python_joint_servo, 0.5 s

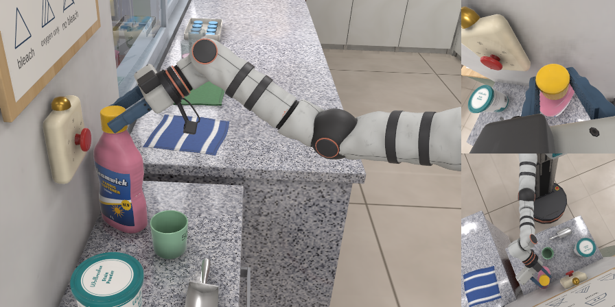R joints 65 27 52 49 -70 -37, 686 -348 251, 80 33 -50, 37 -93 0, 48. Torso joints 839. Camera 447 463 684, 2 -86 -51, -100 -4 3
arm.servo_j([1.137, 0.465, 0.899, 0.856, -1.228, -0.648])
arm.gripper.move(0.048)
torso.move(0.839)

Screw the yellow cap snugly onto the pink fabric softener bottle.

arm.servo_j([1.111, 0.435, 0.907, 0.768, -1.188, -0.542])
arm.gripper.move(0.039)
torso.move(0.838)
